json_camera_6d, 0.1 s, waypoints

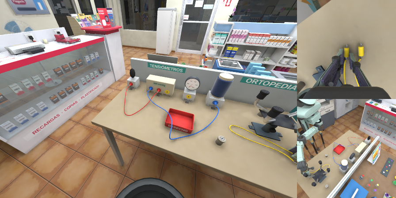R 669 247 475, 9 72 69, -73 52 -45, 13. Base. Camera 516, 0 -76 -64
{"arm": {"position": [0.669, 0.247, 0.475], "rotation": [0.677, 0.461, -0.573, -0.730, 0.518, -0.445], "gripper": 0.013}, "base": [0.000, 0.000, 0.000]}

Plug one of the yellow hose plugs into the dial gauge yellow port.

{"arm": {"position": [0.667, 0.242, 0.471], "rotation": [0.677, 0.461, -0.574, -0.730, 0.520, -0.444], "gripper": 0.000}, "base": [0.000, 0.000, 0.000]}
